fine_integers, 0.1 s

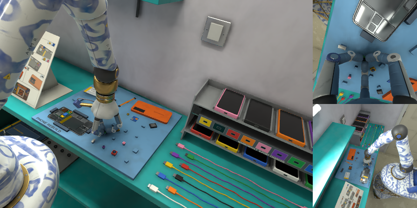R 417 -32 822, 0 0 -100, 100 2 0, 9, tips 0 -14 132, 10 5 133, -12 6 133. Base. Camera -34 -390 1375, 76 30 -57, 47 -87 17
41734,-3204,82230,-21945,-22466,24,920,0,-1356,13239,976,486,13311,-1166,647,13317,0,0,0

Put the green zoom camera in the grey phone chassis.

41591,-2781,83121,-21946,-22467,20,0,0,-1269,13142,602,411,12997,-914,509,13123,-8,12,0
